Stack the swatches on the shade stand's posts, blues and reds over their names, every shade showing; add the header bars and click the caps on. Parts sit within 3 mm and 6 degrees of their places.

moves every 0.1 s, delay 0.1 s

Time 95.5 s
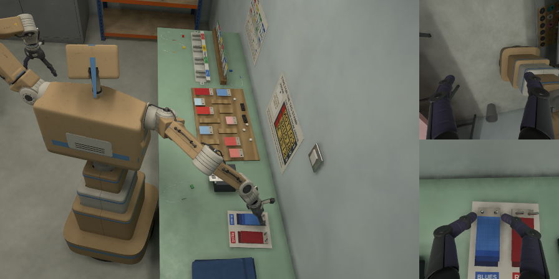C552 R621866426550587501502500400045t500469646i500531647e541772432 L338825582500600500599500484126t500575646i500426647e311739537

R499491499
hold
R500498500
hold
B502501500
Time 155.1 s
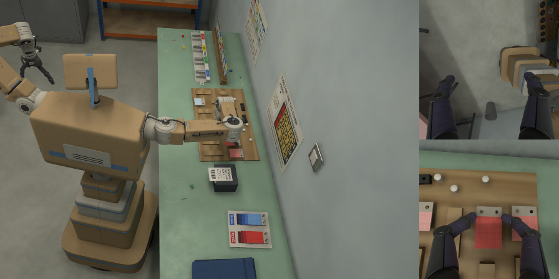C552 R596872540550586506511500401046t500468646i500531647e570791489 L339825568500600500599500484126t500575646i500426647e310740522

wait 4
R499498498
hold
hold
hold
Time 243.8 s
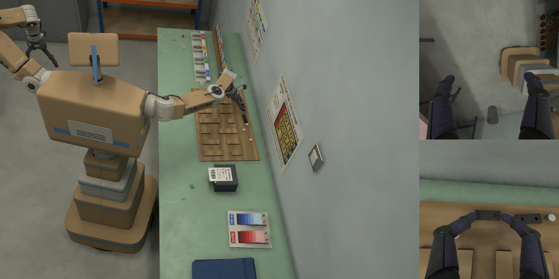C552 R608873606561579507512500401045t500469646i500530647e553804548 L336825599500600500599500484126t500575646i500426647e307740553

hold
hold
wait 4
R499499501
R499500502
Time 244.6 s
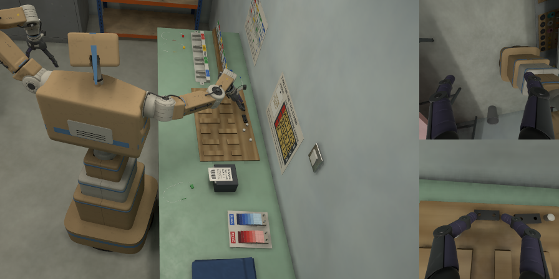C552 R608873606561579507512500401045t500469646i500530647e553804548 L336825599500600500599500484126t500575646i500426647e307740553

R499502502
R499503501
R499503500
R499502499
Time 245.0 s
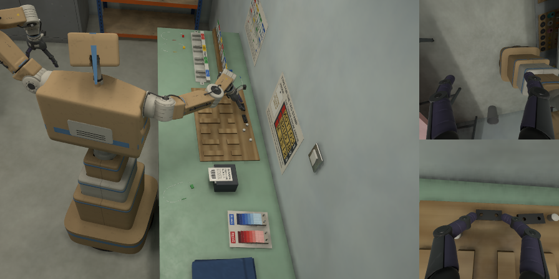C552 R608875607561579507512500401045t500469646i500530647e552805549 L336825599500600500599500484126t500575646i500426647e307740553

hold
hold
hold
Rt500505500i500495500
hold
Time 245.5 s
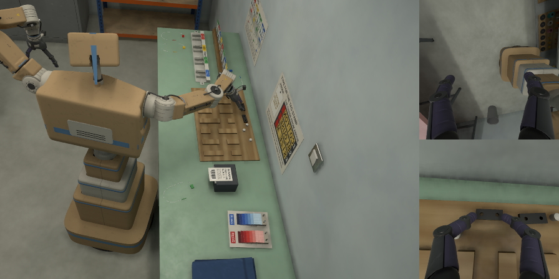C552 R608876607561579507512500401045t500469646i500530647e552805549 L336825599500600500599500484126t500575646i500426647e307740553

Rt500505500i500495500
Rt500505500i500495500
Rt500504499i500493498
Rt500515495i500477492
Rt500525490i500463483
Rt500528489i500461481
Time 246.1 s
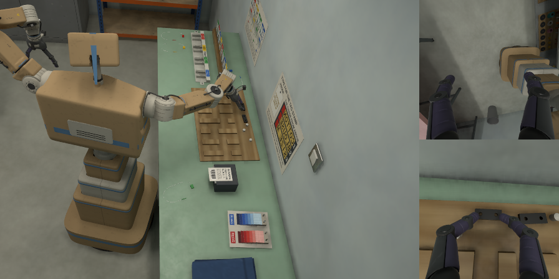C552 R608876607561579507512500401037t500473646i500527647e552805549 L336825599500600500599500484126t500575646i500426647e307740553

R499496499
R499491498
R499484498t500527489
R499477499
R499475499
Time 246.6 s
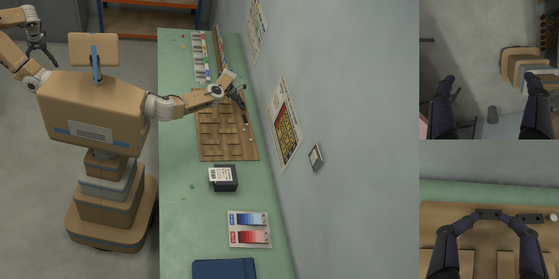C552 R608872607561579508512500401037t500473646i500527647e553804549 L336825599500600500599500484126t500575646i500426647e307740553

R499476499
R500483499
R500491499
hold
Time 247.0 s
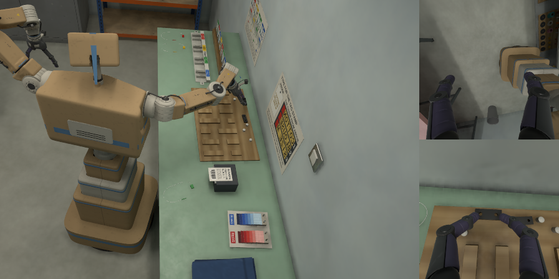C552 R608864607561579508512500401037t500473646i500527647e554800548 L336825599500600500599500484126t500575646i500426647e307740553

hold
B499500500
B492497500
B480492500
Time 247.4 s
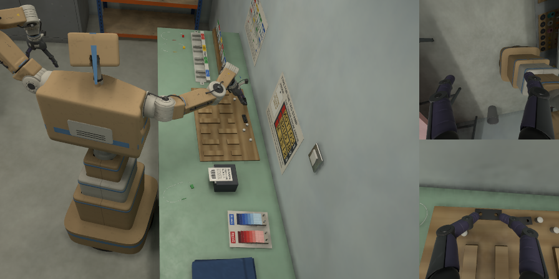C552 R608863607561579507512500401037t500473646i500527647e554800548 L336825599500600500599500484126t500575646i500426647e307740553

B473489500
B478491500
B489495500
R497500504
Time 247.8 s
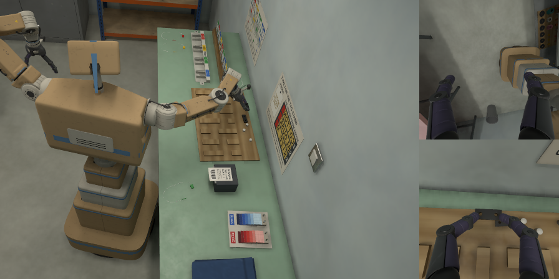C552 R611863595561579508512500401037t500473646i500527647e556800539 L338824587500600500599500484126t500575646i500426647e309741542

hold
hold
hold
hold
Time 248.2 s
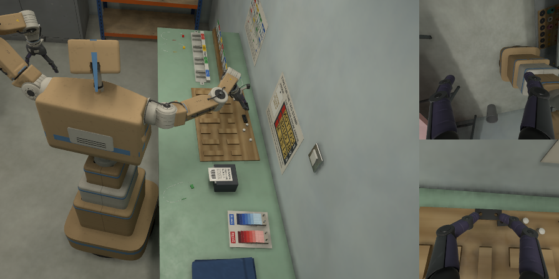C552 R611863597561579507512500401037t500473646i500527647e556800538 L338825589500600500599500484126t500575646i500426647e310740542

hold
hold
hold
hold
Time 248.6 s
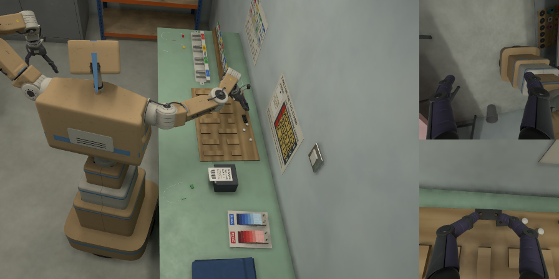C552 R611863597561579507512500401037t500473646i500527647e556800538 L338825589500600500599500484126t500575646i500426647e310740542

R500498489
R501498480
R503499470
R504499461500501500500
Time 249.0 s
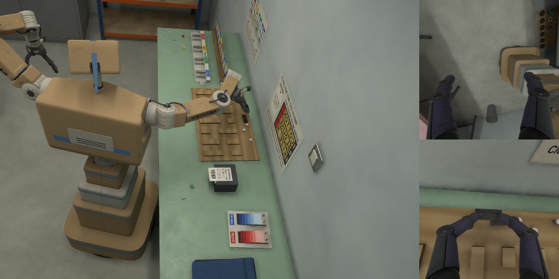C552 R611863591561579508512500401037t500473646i500527647e559800534 L338825588500600500599500484126t500575646i500426647e310740542

R505499451
R505498445
R506498443500501501500
R506498443
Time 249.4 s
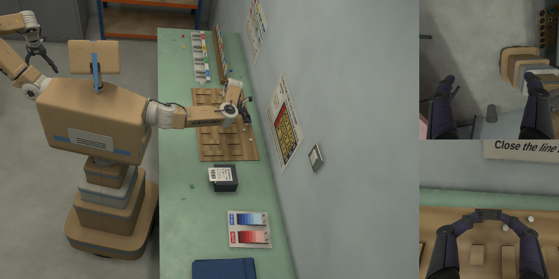C552 R612863570562578508512500401037t500473646i500527647e567800516 L338825588500600500599500484126t500575646i500426647e310740542

R505499443499501501500
R505499442499502501500
R506499444
R506499443
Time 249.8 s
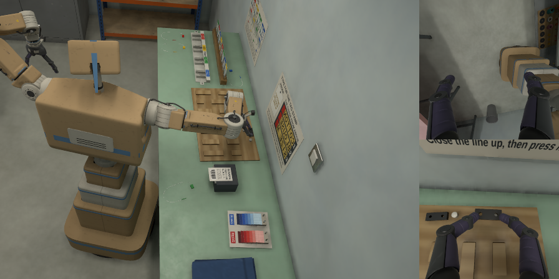C552 R614863546562579506510500400037t500473646i500527647e571792494 L338825588500600500599500484126t500575646i500426647e310740542

R505498442
R505498443500501501500
R505498445e486470462
R506498444e483473463
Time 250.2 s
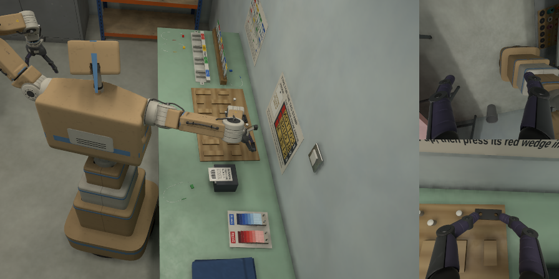C552 R615863521561579505509500400037t500473646i500527647e568777476 L338825588500600500599500484126t500575646i500426647e310740543

R505499444500501500500e482476467
R505498443500501500500e480478470
R505498444e479482471
R506498444e480487474
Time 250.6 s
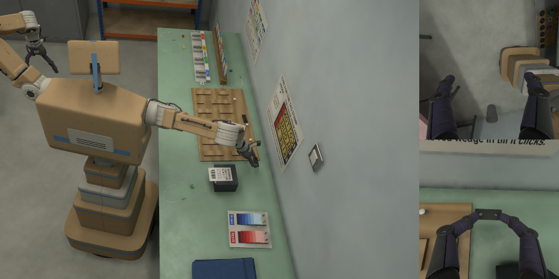C552 R616863497561579504507499400037t500473646i500527647e559766461 L338825588500600500599500484126t500575646i500426647e310740543

R506498443500501500500e480490475
R505498443
R505498443501501500500
R506498445
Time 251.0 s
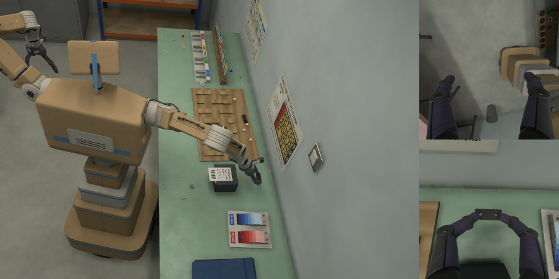C552 R618863473561579504506500400037t500473646i500527647e550762451 L338825588500600500599500484126t500575646i500426647e310740543

R506499444500501500500e485503481
R505499443e485506481
R505499444500501500500e487508484
R505498445e489510486
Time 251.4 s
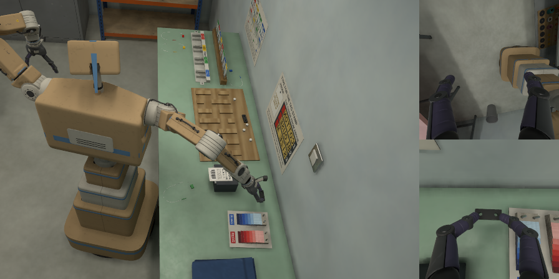C552 R619863448561579503505500400037t500473646i500527647e543763443 L338825588500600500599500484126t500575646i500426647e310740543

R505498445500501500500e491513487
R505499443e492517487
R506499444
R505499446499501500500
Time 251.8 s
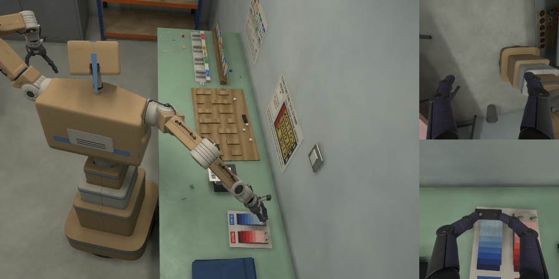C552 R621863424561579503505500400037t500473646i500527647e539769437 L338825588500600500599500484126t500575646i500426647e310740543

R504500455499502500500
R504501465
R503503475
R501503485
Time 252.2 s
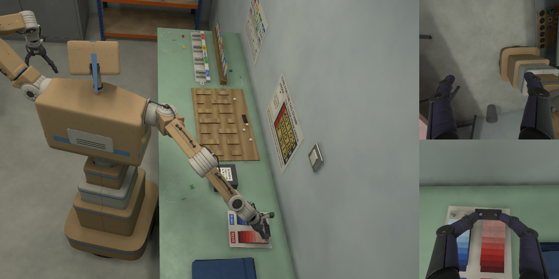C552 R622864406561579502503500400037t500473646i500527647e538779435 L338825588500600500599500484126t500575646i500426647e310740543

R500501493
hold
R500499501
hold
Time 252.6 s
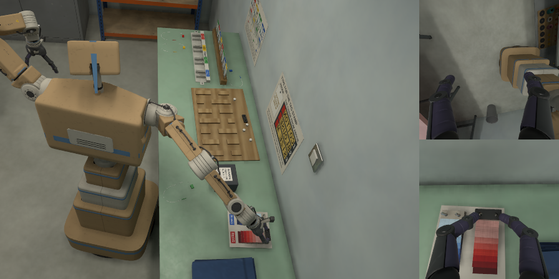C552 R622865403561579502503500400037t500473646i500527647e538783434 L338825588500600500599500484126t500575646i500426647e310740543

hold
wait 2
R499498501
hold
hold
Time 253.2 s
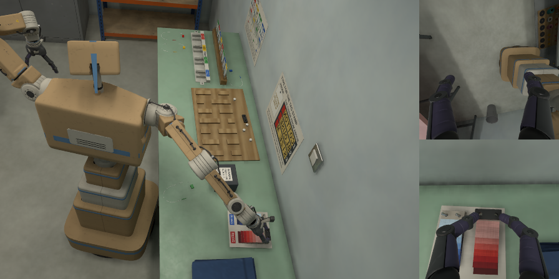C552 R622866403561579502503500400037t500473646i500527647e538783434 L338825588500600500599500484126t500575646i500426647e310740543

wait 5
R500499499500499500500
R500500498
R500501499
R499501499
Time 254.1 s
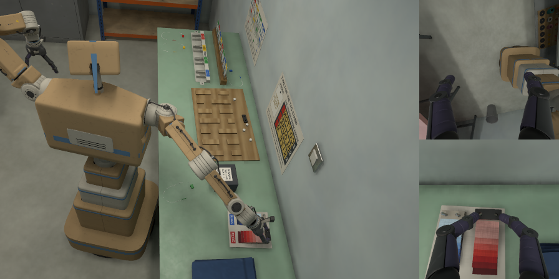C552 R622866403561579502504500400037t500473646i500527647e539784434 L338825588500600500599500484126t500575646i500426647e310740543

R499503500
R499504500
R499504500
R500504500
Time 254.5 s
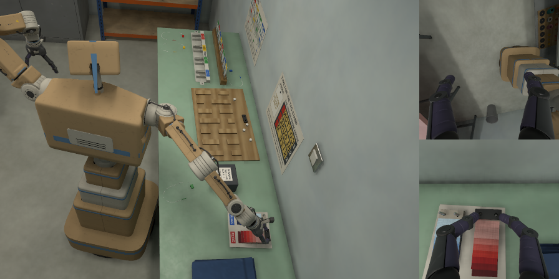C552 R622868403561579502504500400037t500473646i500527647e539785434 L338825588500600500599500484126t500575646i500426647e310740543

R500504500
R500504500
R500505500
R500504501
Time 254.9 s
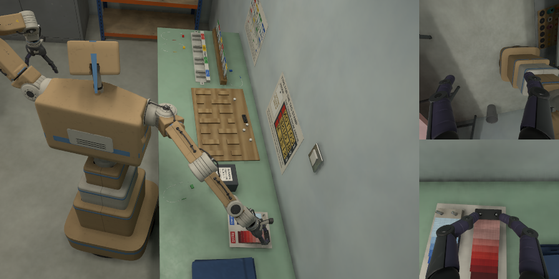C552 R622870403561579502504500400037t500473646i500527647e539788435 L338825588500600500599500484126t500575646i500426647e310740543

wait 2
R500499500
Rt500522492i500468486
Rt500509497i500485495
Rt500498499i500501499
Rt500496500i500504500
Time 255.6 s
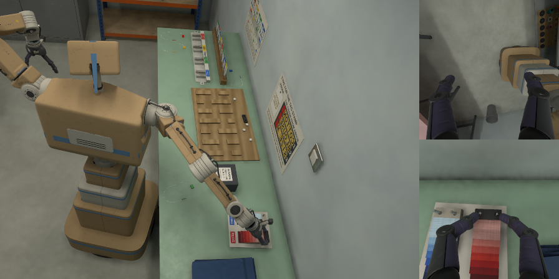C552 R622871403561579502504500400037t500473646i500527647e539789435 L338825588500600500599500484126t500575646i500426647e310740543

Rt500495500i500505500
hold
Rt500499500i500502500
R499498500
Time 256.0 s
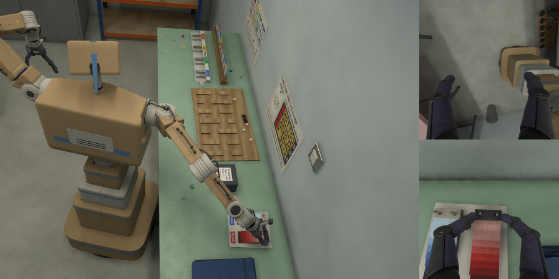C552 R622871403561579502504500400046t500468646i500531647e539789435 L338825588500600500599500484126t500575646i500426647e310740543

R499492501
R499484502
R498481513
R496483528500499500500
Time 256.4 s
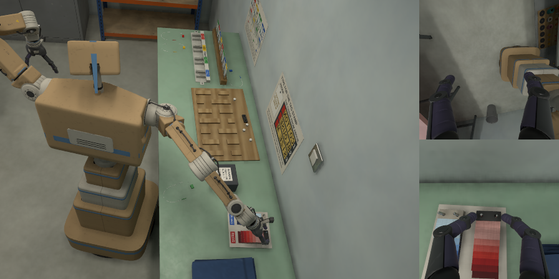C552 R622867404561579502504500400045t500469646i500531647e539786434 L338825588500600500599500484126t500575646i500426647e310740543

R494488542500499501500e497467503
R493493550e500470507
R493496553501499501500e504475510
R494498555501498502500e507480512
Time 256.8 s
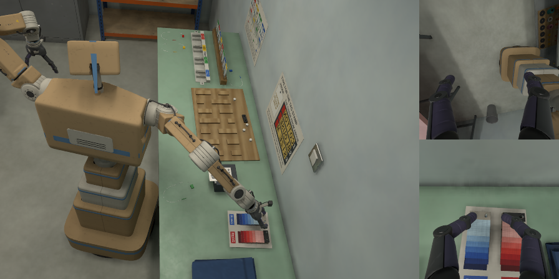C552 R621863423560580502504499400045t500469646i500531647e538771436 L338825588500600500599500484126t500575646i500426647e310740543

R494499555
R493499553500499501500
R493499555500499501500
R493499553500499502500
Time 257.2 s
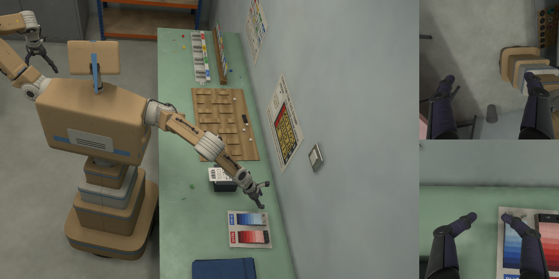C552 R619863447559581503506499400045t500469646i500531647e542763442 L338825588500600500599500484126t500575646i500426647e310740543

R493499553e512495516
R493499554501499501500e513498516
R493499555501499501500e515500519
R494499553500499501500e517502521
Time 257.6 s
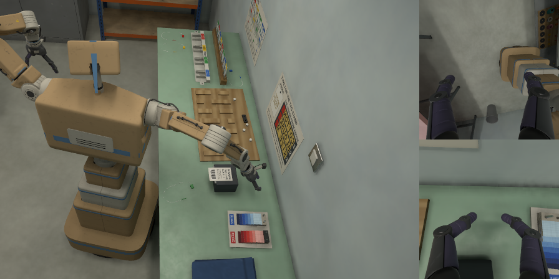C552 R618863470557582504507500400045t500469646i500531647e548760449 L338825588500600500599500484126t500575646i500426647e310740543

R493499554500499501500e518504523
R493498553500499501500e518507524
R493498553500499501500e518511525
R493499554e519515527
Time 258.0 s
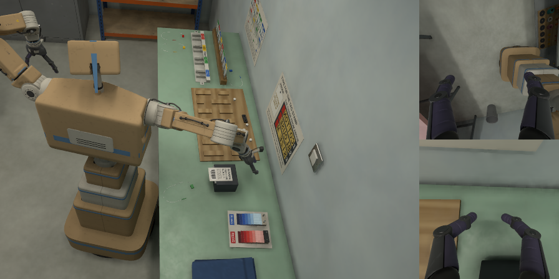C552 R616863494556583505509500400045t500469646i500531647e556762459 L338825588500600500599500484126t500575646i500426647e310740543

R494499553500500501500e519519528
R494498553500500502500
R493498553
R493499552500499501500
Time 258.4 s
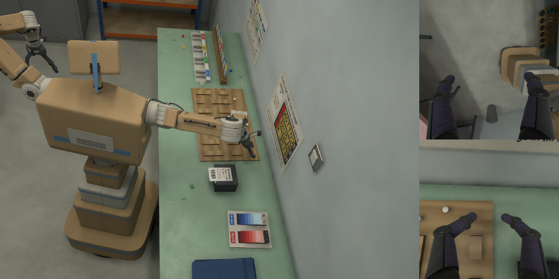C552 R615863518554584505509500400045t500469646i500531647e564770470 L338825588500600500599500484126t500575646i500426647e310740543

R493499553
R493498553
R493498553500499500500
R493499554499499501500
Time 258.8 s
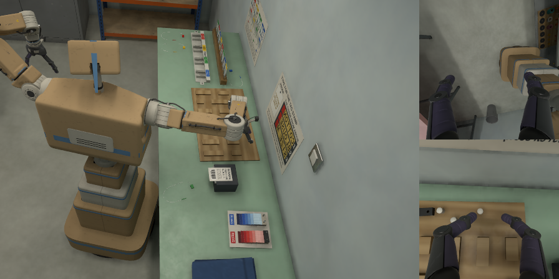C552 R613863542553585506510501401045t500469646i500531647e571784485 L338825588500600500599500484126t500575646i500426647e310740543

R492500553e494530555
R492499552500499500500e491512552
R493499553500499500500e487504553
R493503551e483504552
